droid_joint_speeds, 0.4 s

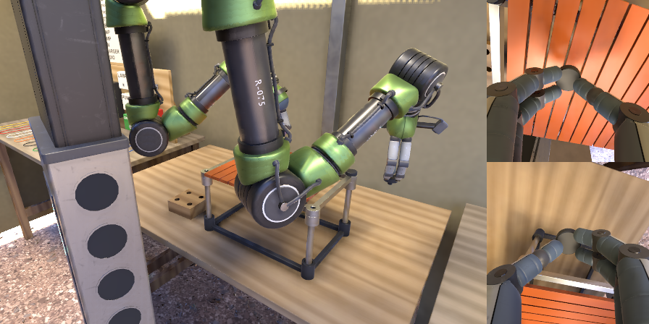R joints 15 2 126 30 -99 142, 471 -273 254, 0 0 -100, -80 -60 0, 12, tips 0 -14 144, 12 15 146, -12 15 146. L joints -22 -5 137 26 -99 149, 378 45 267, 0 1 -100, 44 -90 0, 12, tips 0 14 144, 12 -15 146, -12 -14 146. Torso joints 686. Base. Camera -191 -625 557, 53 76 -38, 82 -58 -1

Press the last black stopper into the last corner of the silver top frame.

[0.04, 0.02, -0.05, 0.03, 0.00, -0.03, 1.00, 0.000, 0.000, 0.000, 0.000, 0.000, 0.000, 0.000, 0.000, 0.000, -0.05, 0.04, -0.04, -0.04, 0.00, 0.03, 1.00, 0.000, 0.000, 0.000, 0.000, 0.000, 0.000, 0.000, 0.000, 0.000, 0.000, -0.267, 0.089, 0.012]
